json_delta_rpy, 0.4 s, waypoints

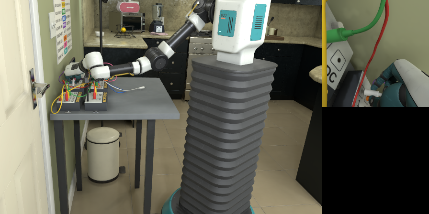R 515 -588 922, -32 -58 -75, 77 -62 15, 1, tips 11 35 124, 16 58 126, 7 44 67, -10 42 59, -22 40 54. Base. Camera 1182 769 1338, -65 -68 -34, -73 68 6

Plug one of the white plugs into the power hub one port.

{"arm": {"position": {"x": 1.3, "y": 0.5, "z": -1.1}, "rotation": {"roll": -1.4, "pitch": -3.3, "yaw": 0.0}, "grip": 0.00, "thumb": {"thumb_x": 1.0, "thumb_y": 7.5, "thumb_z": -1.5}, "index": {"index_x": 1.5, "index_y": -8.6, "index_z": -3.0}, "middle": {"middle_x": 0.0, "middle_y": 0.0, "middle_z": -0.6}, "ring": {"ring_x": 0.0, "ring_y": -0.3, "ring_z": -0.7}, "little": {"little_x": 0.5, "little_y": 0.2, "little_z": -0.2}}, "base": {"forward": -0.1, "left": 0.1, "turn_left": 0.0}}
